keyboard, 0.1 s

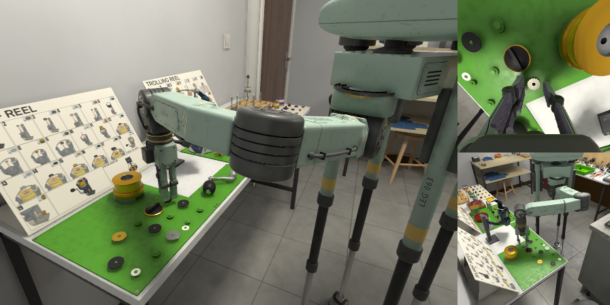R -173 397 635, 0 100 0, -59 0 80, 35. Base. Camera 431, 0 41 91, 100 -1 0

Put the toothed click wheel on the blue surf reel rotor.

> f4 s1
